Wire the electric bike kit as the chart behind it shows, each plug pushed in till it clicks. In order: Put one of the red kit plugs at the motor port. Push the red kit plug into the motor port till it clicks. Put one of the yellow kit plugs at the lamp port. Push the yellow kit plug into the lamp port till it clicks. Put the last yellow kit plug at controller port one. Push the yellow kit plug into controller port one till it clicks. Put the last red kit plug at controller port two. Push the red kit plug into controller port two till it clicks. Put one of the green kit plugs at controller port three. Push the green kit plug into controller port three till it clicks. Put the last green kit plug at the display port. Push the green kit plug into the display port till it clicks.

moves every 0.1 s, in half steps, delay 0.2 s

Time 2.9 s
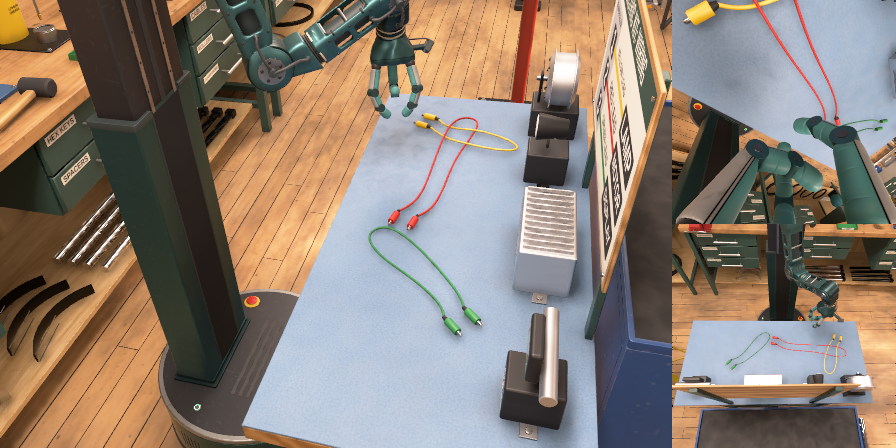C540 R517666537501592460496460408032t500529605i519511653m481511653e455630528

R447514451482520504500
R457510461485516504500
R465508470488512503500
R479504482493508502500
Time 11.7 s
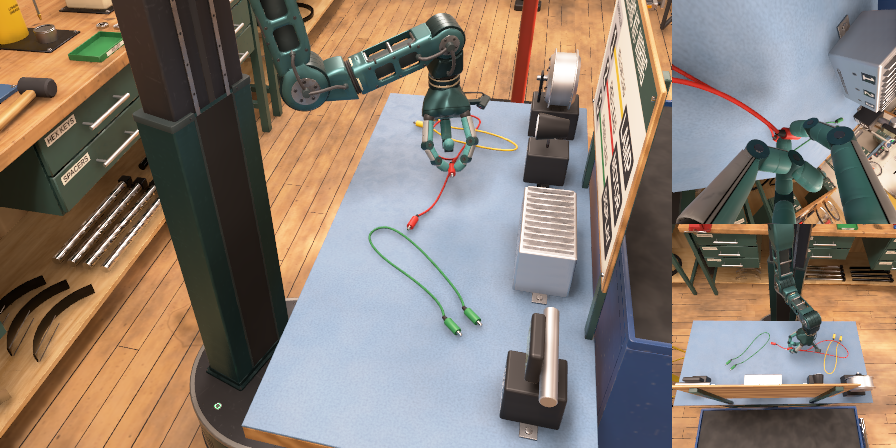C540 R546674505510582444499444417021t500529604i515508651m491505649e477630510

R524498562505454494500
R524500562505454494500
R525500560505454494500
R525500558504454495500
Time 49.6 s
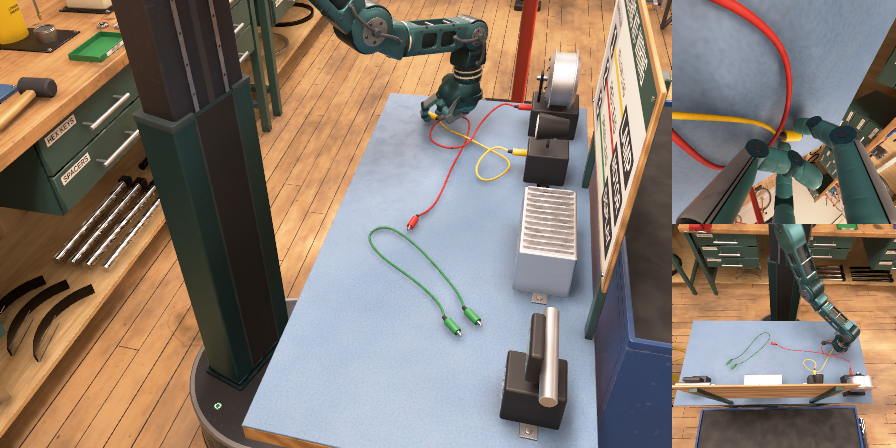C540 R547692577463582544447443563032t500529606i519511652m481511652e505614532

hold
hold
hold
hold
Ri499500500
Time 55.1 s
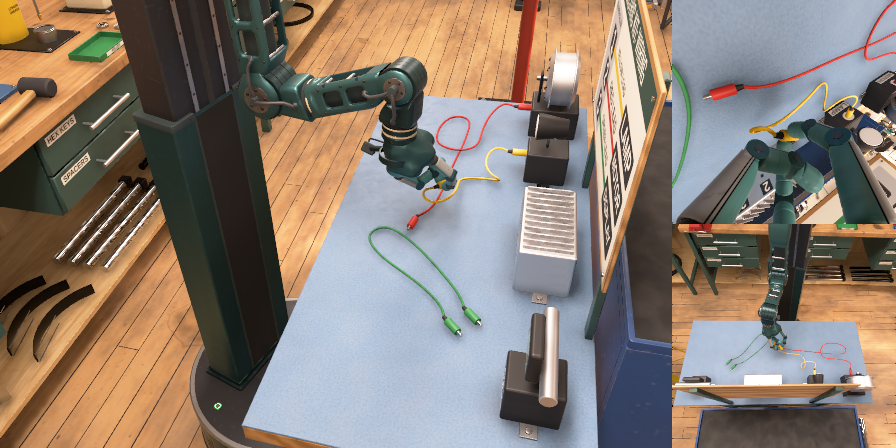C540 R538674484557580518576441528021t500529604i512507650m489507649e461631507

R524494463502548494500
R525496462502546497500
R523496465502538497500
R520496470501530498500
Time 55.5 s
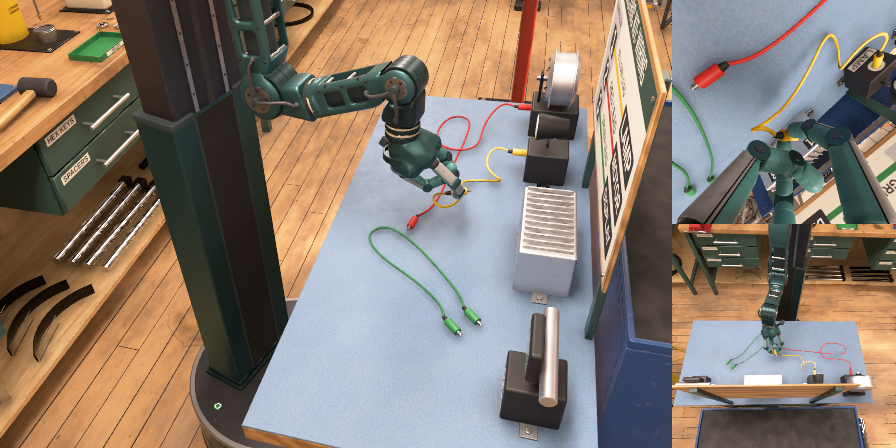C540 R543672476563578495578437499021t500529604i512507650m489507649e464631506

R516496475501522498500
R511498481501516498500
R507498488
hold
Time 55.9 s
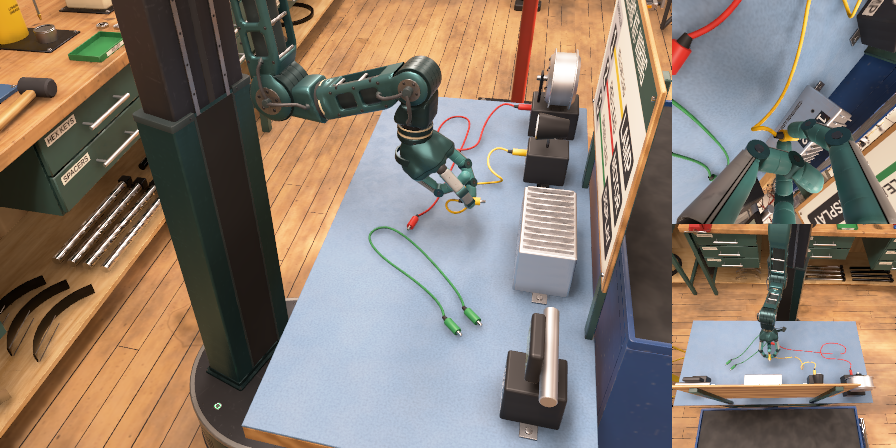C540 R548672470561577484575436482021t500529604i512507650m489507649e468631504

hold
hold
hold
hold
hold
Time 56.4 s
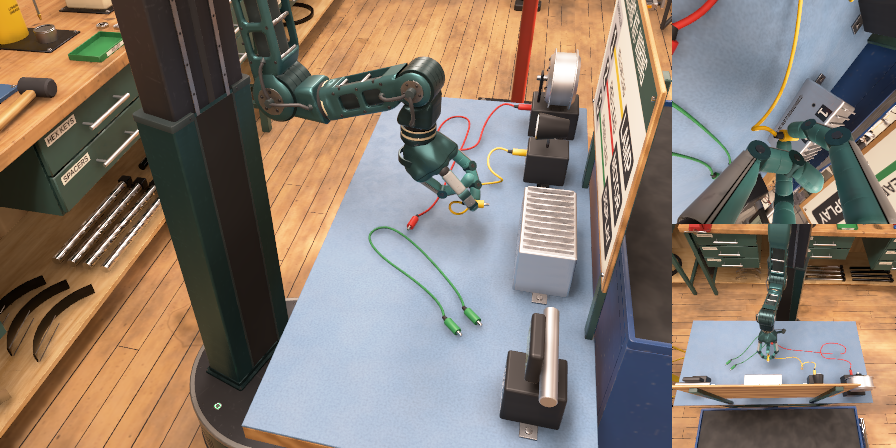C540 R548672469561577482574436480021t500529604i512507650m489507649e468631503

hold
R503504502
R508508506500502503500
R515514511
R518518513502500504500
R524524515504500508500
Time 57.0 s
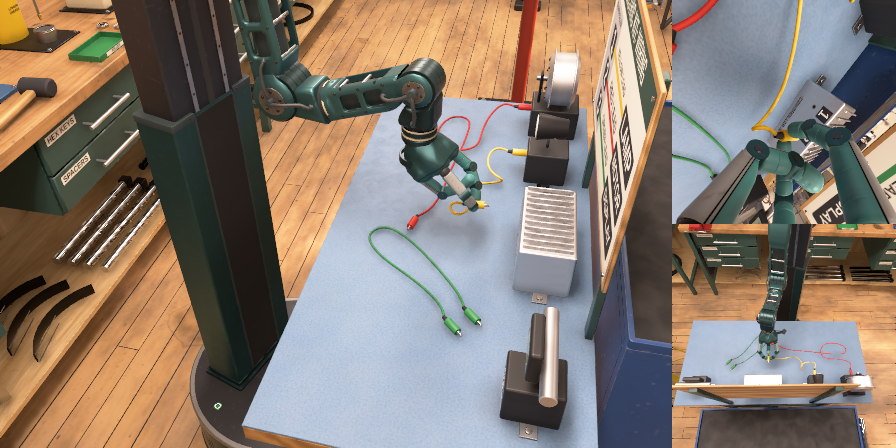C540 R549673469560578482575437480021t500529604i512507650m489507649e469631503

R527526517504500508500
R528524516502500507500
R528522513502500504500
R525514506
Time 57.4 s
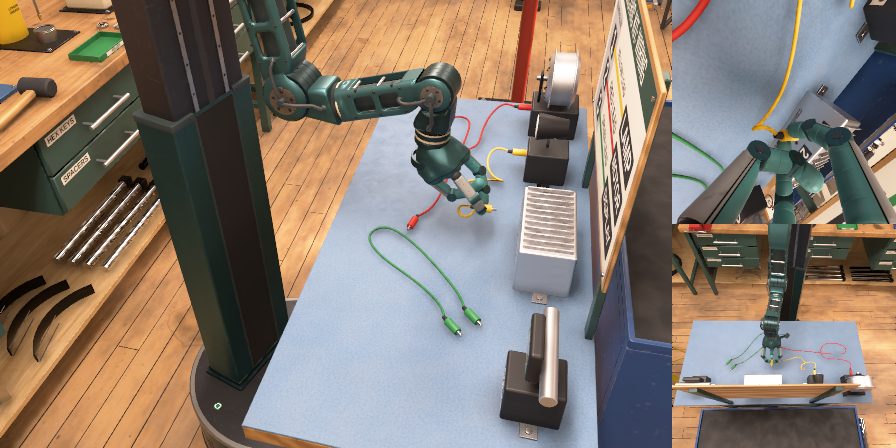C540 R554678473556581484578441478021t500529604i512507650m489507649e475630502

R520508503
R516502499
R512500497
R514500495
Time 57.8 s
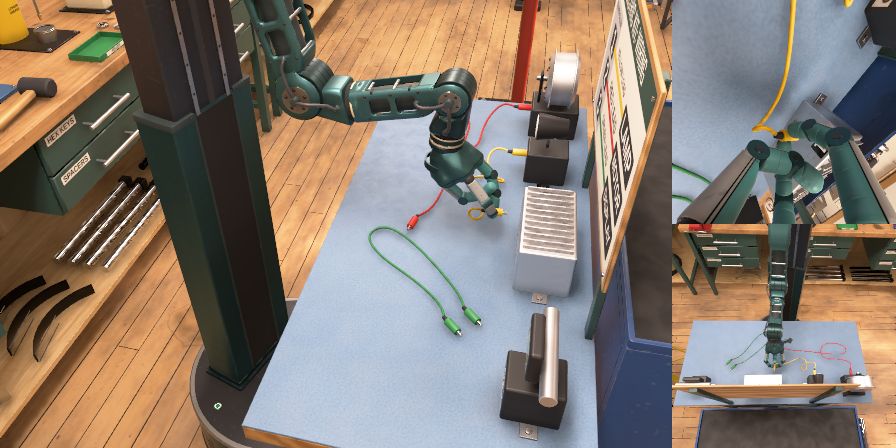C540 R559681474555582484579442478021t500529604i512507650m489507649e479629501

R516500495
R516500495
R515500496
R514498495
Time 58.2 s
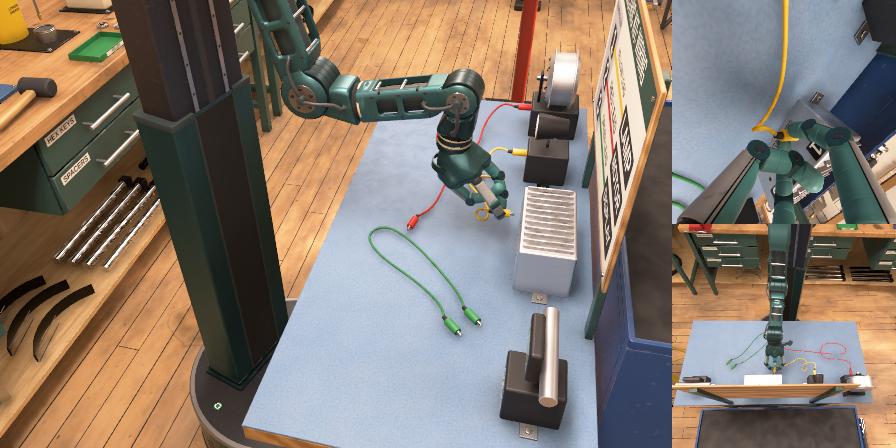C540 R562681473555582484579442478021t500529604i512507650m489507649e482628500

R512498497
R512498497
R514498498
R515500496
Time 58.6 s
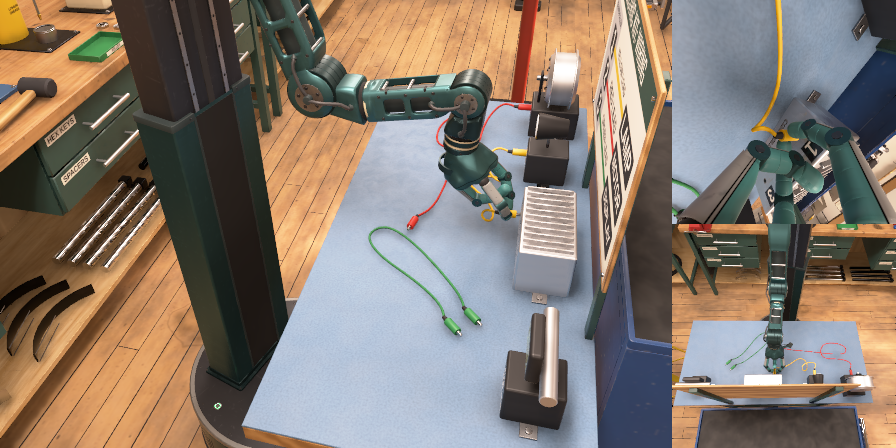C540 R564681473555582484579443478021t500529604i512507650m489507649e485627499

R515500496
R515498496
Rt500500503
Rt500500502
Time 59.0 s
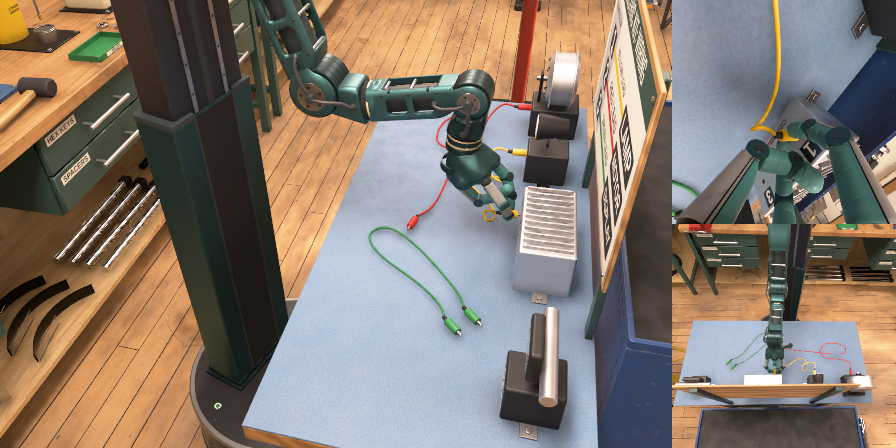C540 R565681472555582484579443478021t500529604i512507650m489507649e486627499

Rt500500499
R512500497
R508500499
R506500499
R504500498
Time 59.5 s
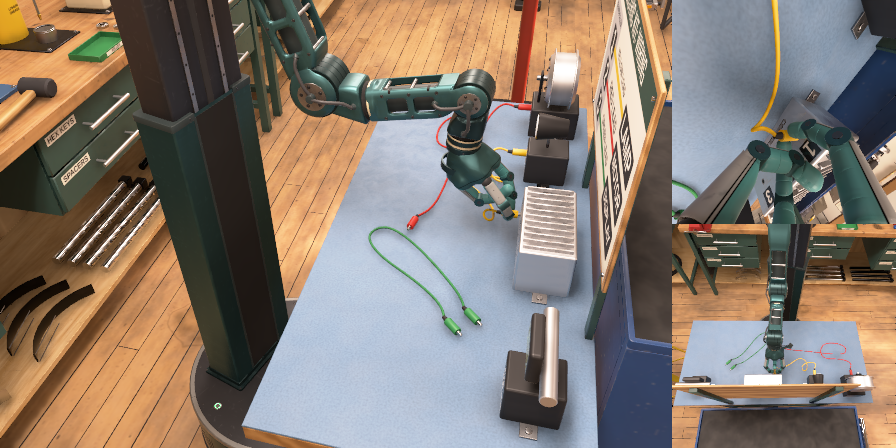C540 R565681472555582484579443478021t500529604i512507650m489507649e485627499

hold
hold
hold
R506500499t500500503i503502499m497501498
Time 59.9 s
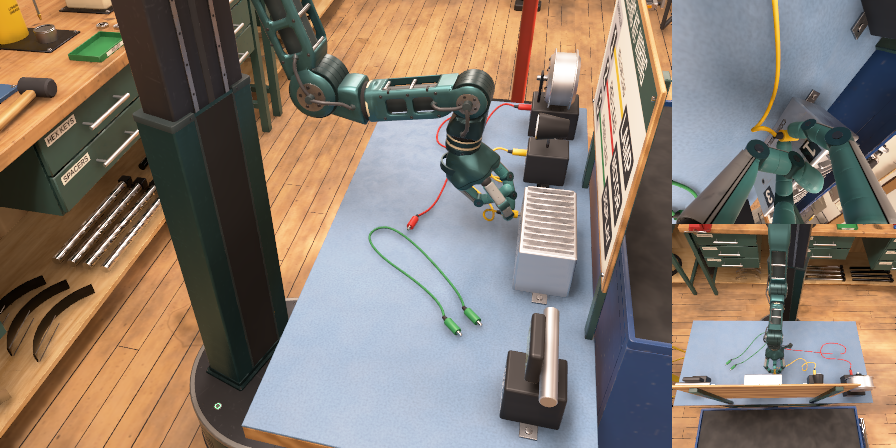C540 R565681472555582484579443478021t500529603i512507650m489507649e485627499

Rt500500502i507504499m493504499
Rt500500499i507504499m493504499
Ri508504499m493504498
Ri504502502m495503502
Ri500500503m499500503
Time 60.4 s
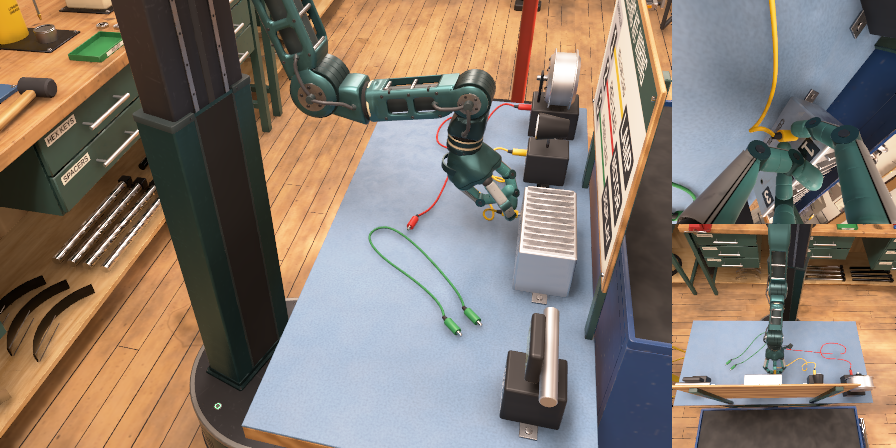C540 R566681472555582484579442478030t500529604i518510648m483510647e485627499

Ri497498502m503498502
Rt500500501i498499502m503499502
Rt500500502m501500503
Rt500500502
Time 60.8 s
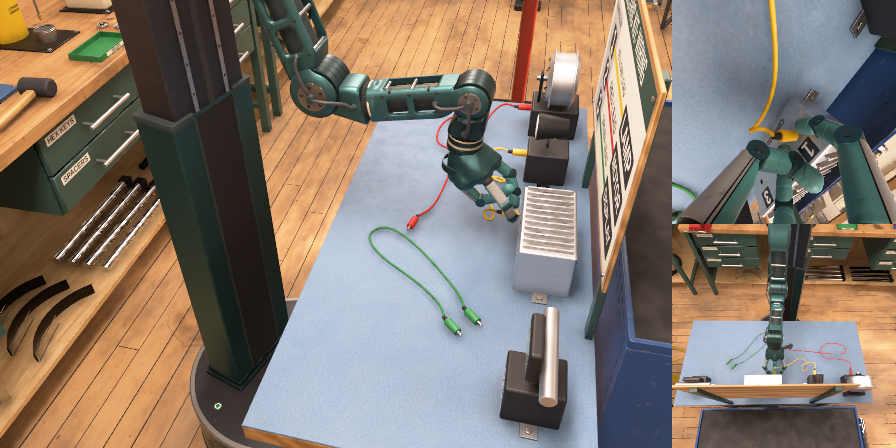C540 R566681472556582484579442478032t500529603i519511651m482511650e485627499

Rt500500502
hold
hold
R494500501
R488500503
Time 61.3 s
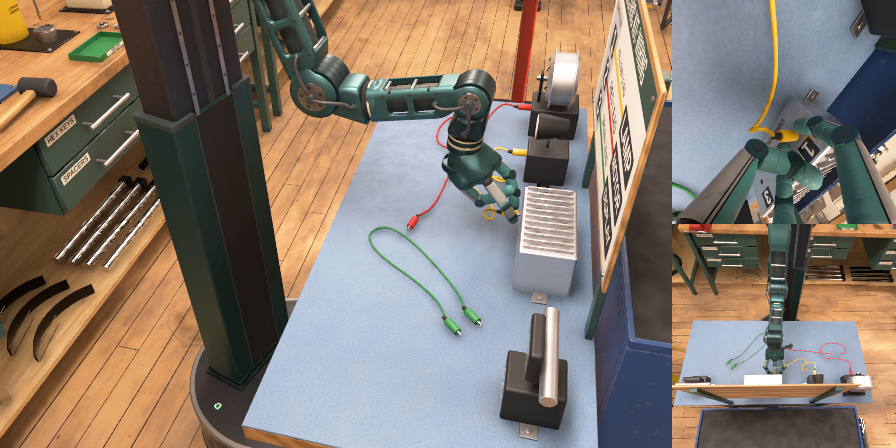C540 R566681472556582484579442478032t500529606i519511652m481511653e485627499

R481500506
R478500506
R481500506
R489500505
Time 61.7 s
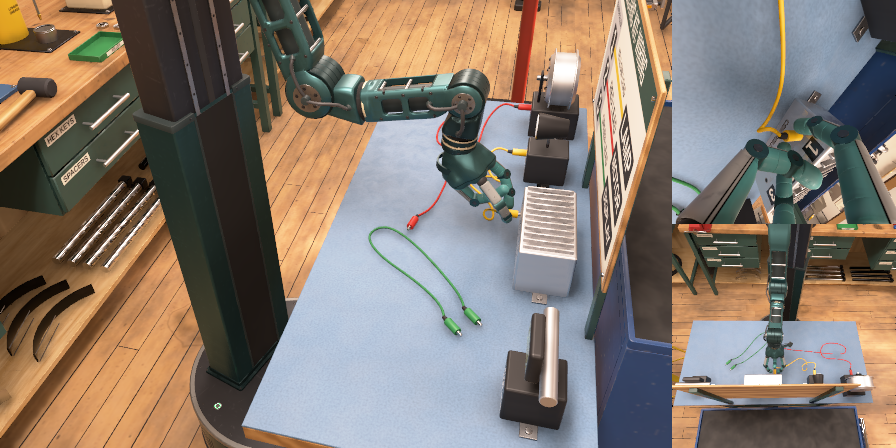C540 R562681473555582484579442478032t500529606i519511652m481511653e482628500

R496502502
hold
hold
hold
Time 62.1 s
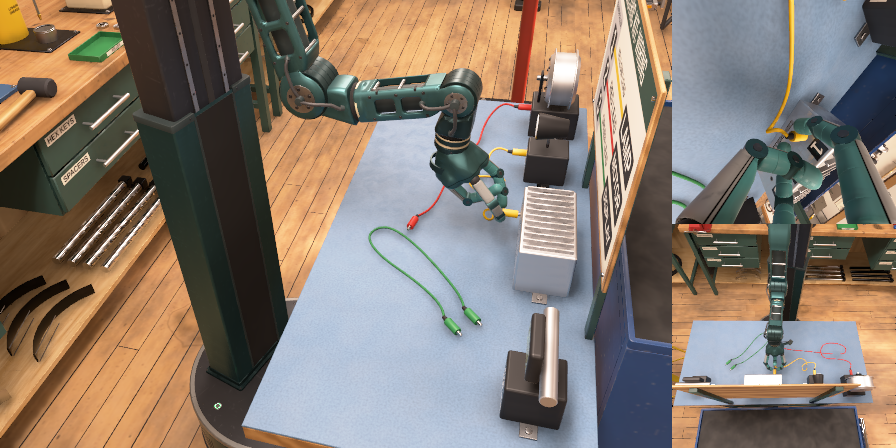C540 R561681474555582484579442478032t500529606i519511652m481511653e480629500

Ri493496501m508495500
Ri485491492m515491492
Ri485491492m515491492
Ri486492491m514492491
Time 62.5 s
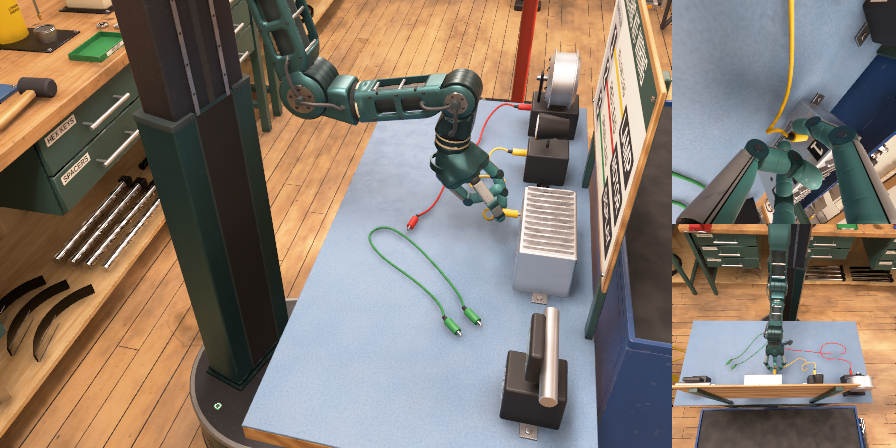C540 R561681474555582484579442478022t500529606i513507651m488507651e480629500

Ri486492490m514492490
R497500500
Rt500500498
Rt500500497
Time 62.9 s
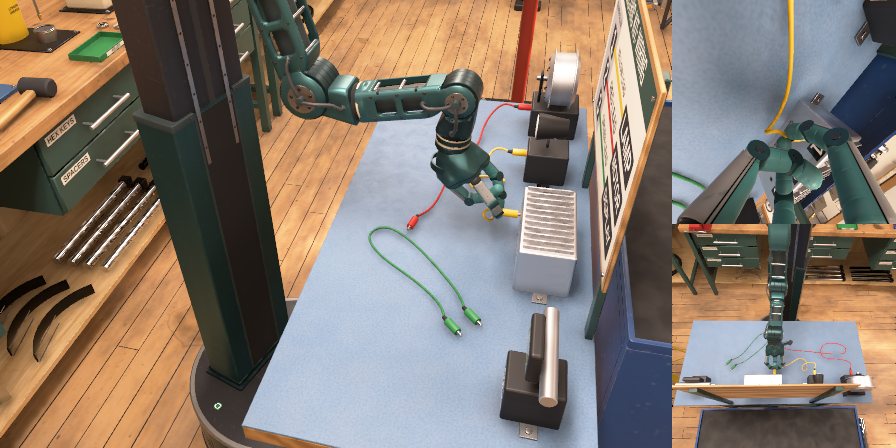C540 R561681474556582484579442478017t500529606i509505648m491505649e480628500

hold
Ri487493491
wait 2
R506502499502498501500
R512504497
R518502496
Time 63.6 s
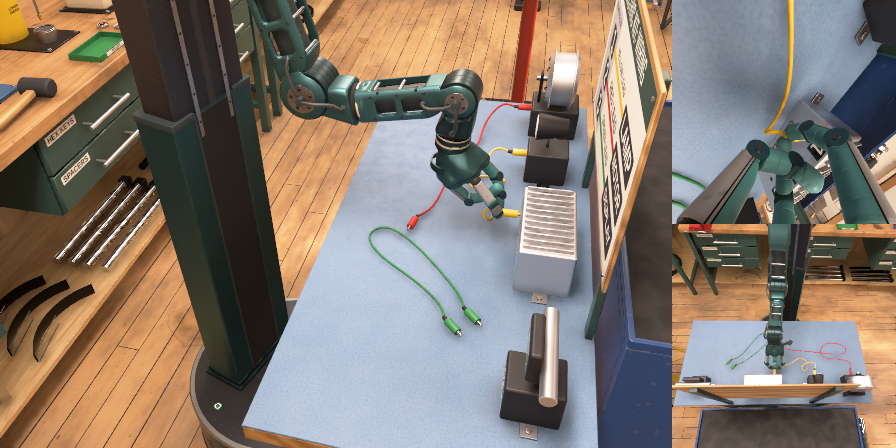C540 R561681474555582484579442478017t500529603i509505648m491505649e481628500

R525498493t500500502
R530496492t500499500
R533494492t500499499
R530496492
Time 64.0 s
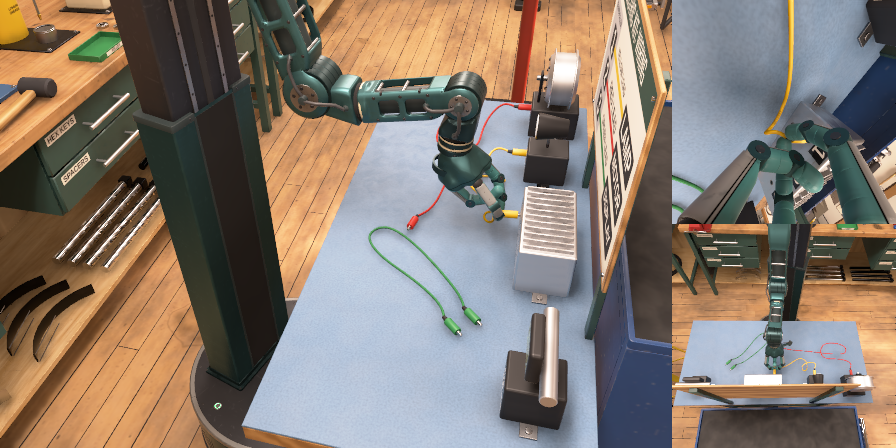C540 R562682473554583485580444478017t500529605i509505648m491505648e484628499

R529496491498500496500
R525496493
R516498495
R510498497
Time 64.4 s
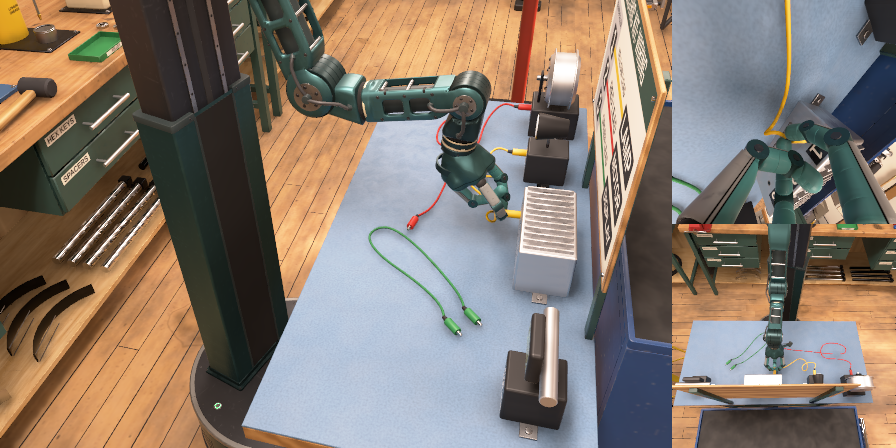C540 R563682473554583485580444478016t500528603i509505647m491505648e484627499

R503500500
hold
Rt500501502
Rt500501500
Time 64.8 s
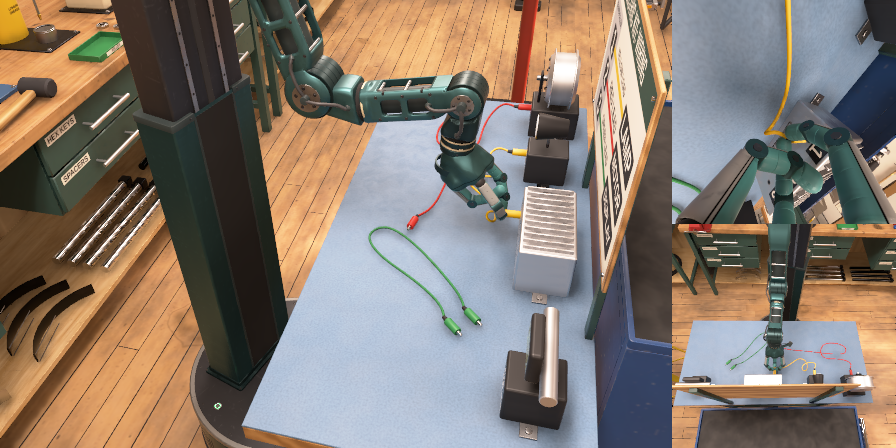C540 R563682473555582485579443478016t500528603i509505648m491505648e482628500

Rt500500499
Ri503502499m498501499
Ri507504499m493504499
Rt500500501i507504499
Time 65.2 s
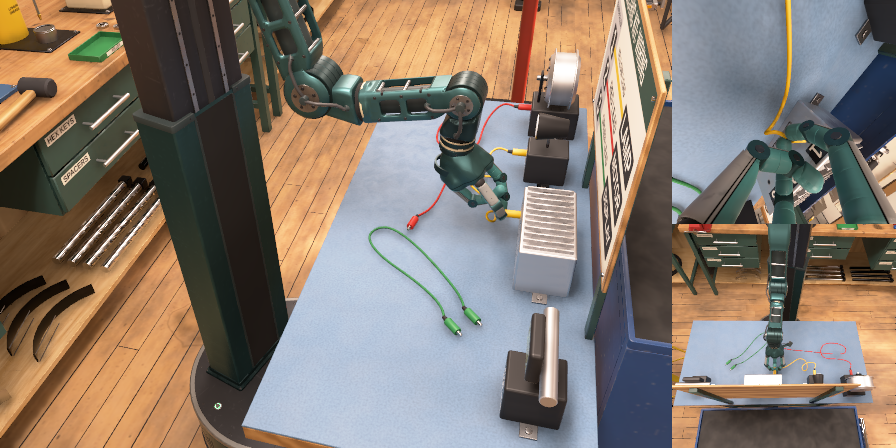C540 R562682473555582485579443478017t500528603i510506648m491505648e483628500

Ri507504499m493504499
Rt500501502i507504502m491505502
Rt500501502i504502504m495503504
Rt500501502i499499503m500500503
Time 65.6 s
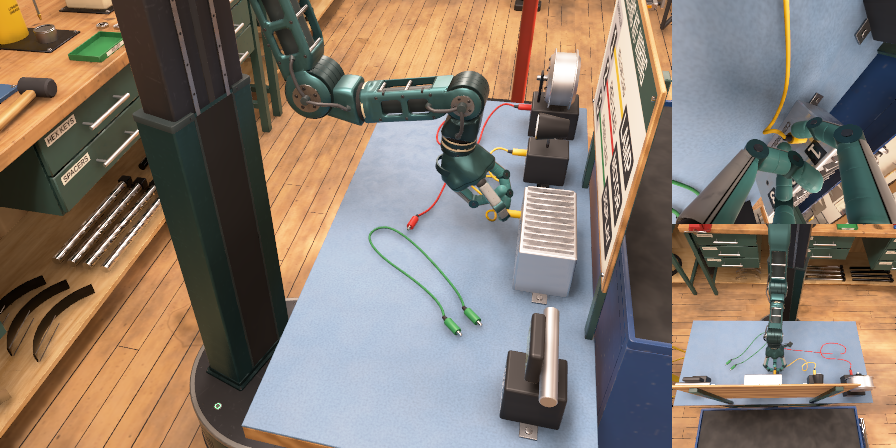C540 R563682473555582485579443478030t500529604i518510646m482510647e483628500

Ri498499503m502499503
Rt500500501i499499503m501499503
hold
hold
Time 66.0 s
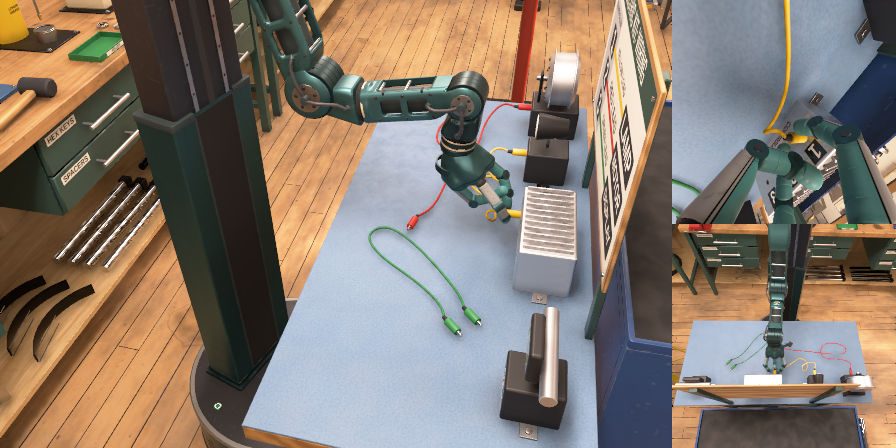C540 R563682473555582485579443478033t500530607i519511652m481511652e483628500

hold
R492480501
R484462505500502500500
R473454510499514494500
R467456515498530489500
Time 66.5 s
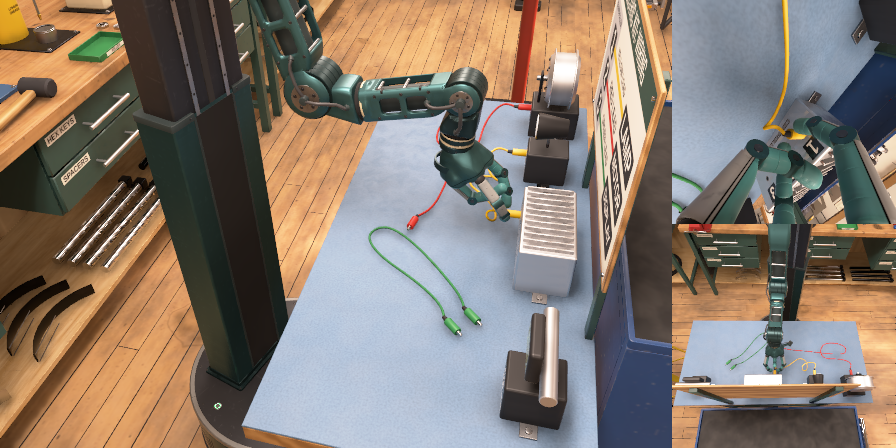C540 R561678473555582484579443478032t500530607i519511653m481511653e481628500

R463466517499542487500
R465478517501548488500
R469490515503550492500
R472496514504550498500
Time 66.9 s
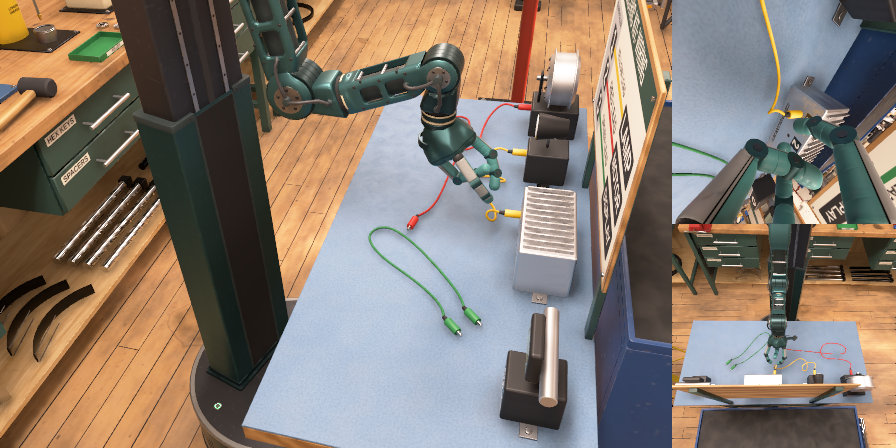C540 R554670476555577468565436458032t500530607i519511653m481511653e472630504

R472502512506552502500
R475506511505550504500
R476506510506550505500
R477508508505550506500
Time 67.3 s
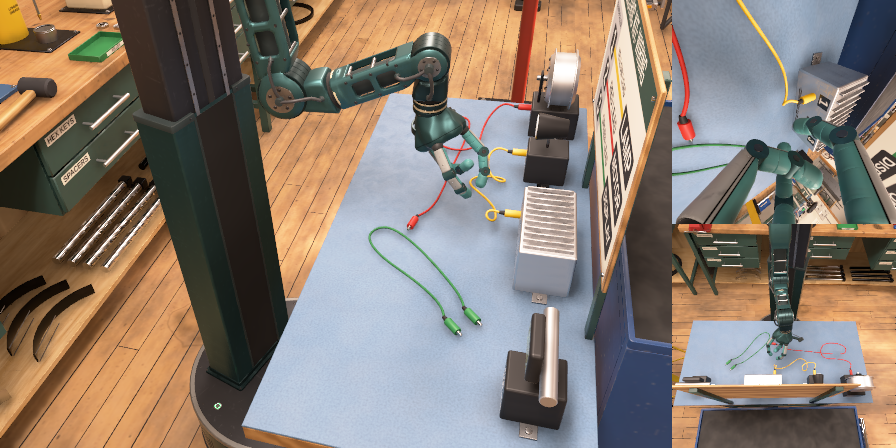C540 R547670479540579452544438435032t500530607i519511653m481511653e469631506

R479508509504550508500
R480508507503550510500
R478510506502552507500
R475510507500552503500
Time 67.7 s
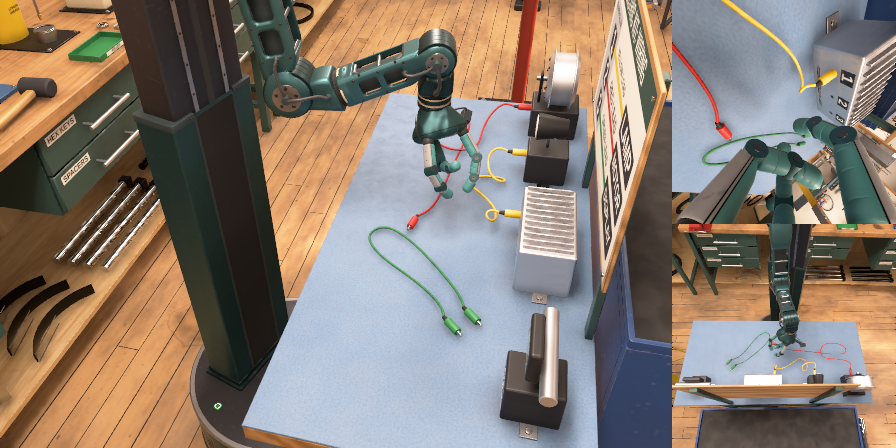C540 R542672480515582444520442421032t500529607i519511653m481511653e473630506

R475510507500550500500
R474510506500550500500
R472512504501548498500
R472512504501544498500
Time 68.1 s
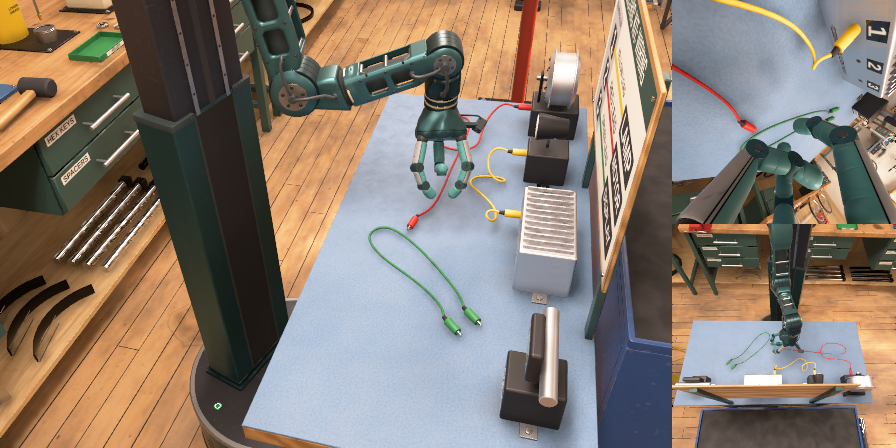C540 R536674481492582443490442419032t500530607i519511653m481511653e474630506

R472512504500538500500
R475508504500530500500
R480506503500522500500
R486506502500516500500
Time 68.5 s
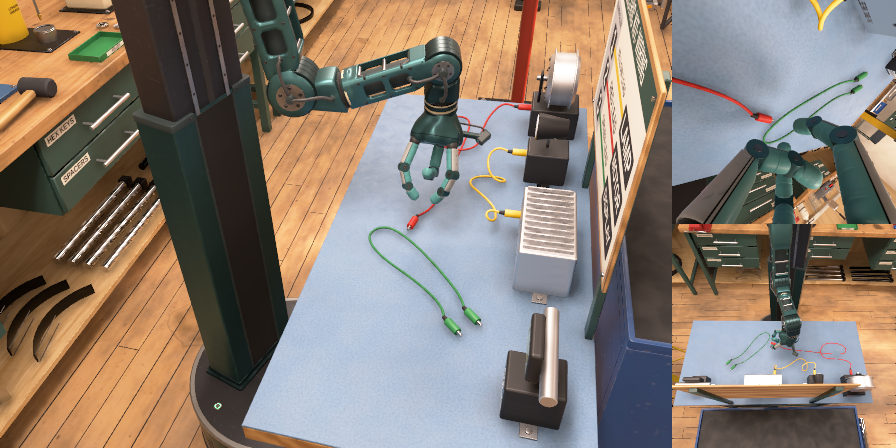C540 R530677482477582448467443425032t500529607i519511653m481511653e472630506

R492504501
hold
hold
hold
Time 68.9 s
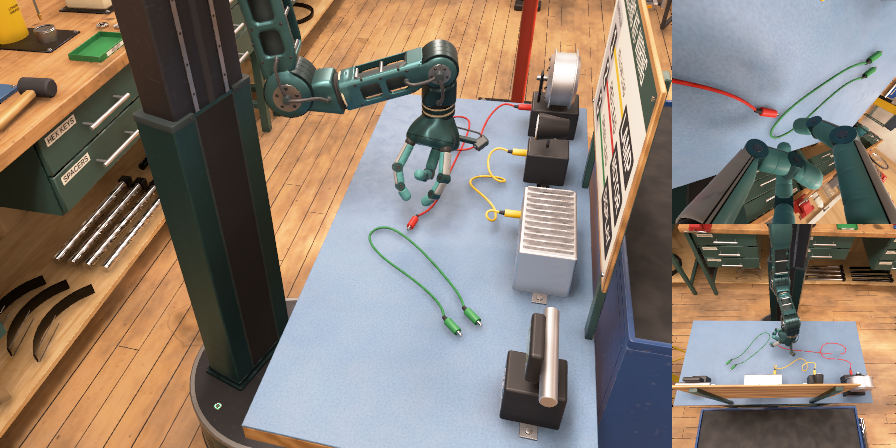C540 R528678483473582449461443428032t500530607i519511653m481511653e471630506

hold
hold
R496514502
R495530504
R495544506
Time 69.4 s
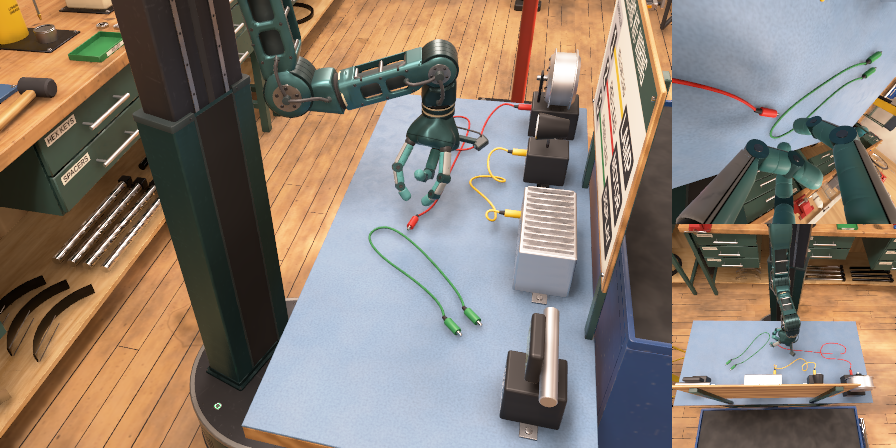C540 R527679483473582449462443428032t500530607i519511653m481511653e471630506

R495550506
R496546505
R498536503
R500522500
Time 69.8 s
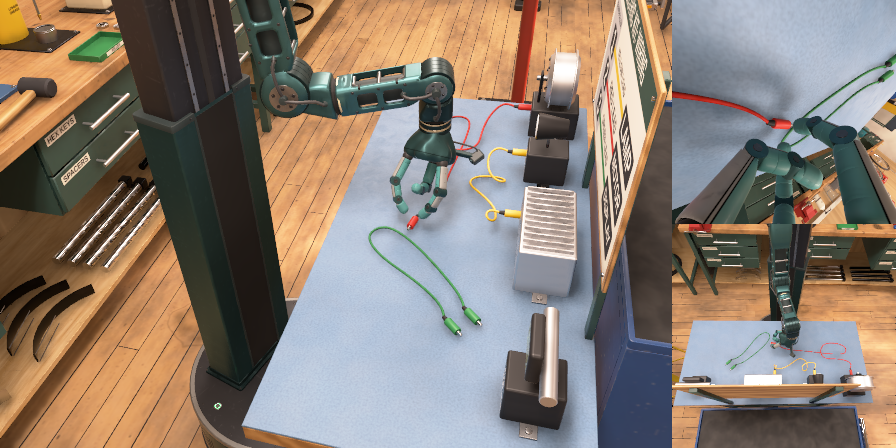C540 R526688484473582449462442428032t500529607i519511653m481511653e470631506

R500512500
hold
R500502500
hold
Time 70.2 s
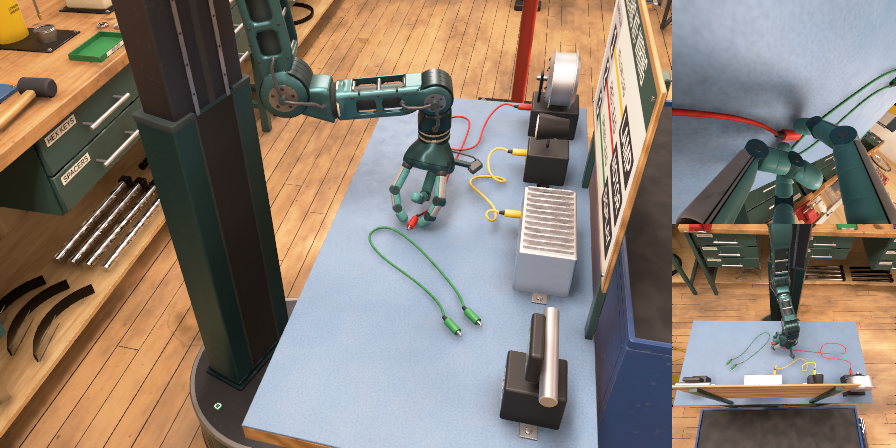C540 R526692484473582449462443428032t500530607i519511653m481511653e469631506

hold
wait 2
Ri493496501m508495500
Ri485491492m515491492
Ri485491492m515491492
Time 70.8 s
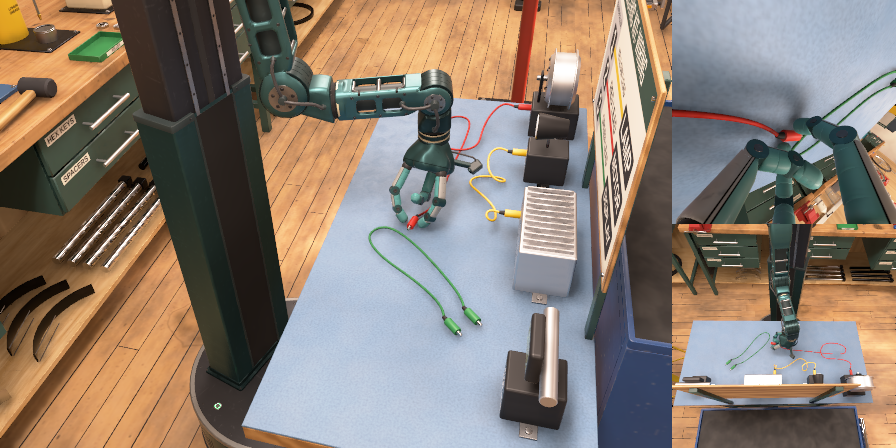C540 R526692484473582449462443428032t500530607i518511653m481511653e469631506

Ri485492491m514492491
Ri486492491m514492491
hold
hold
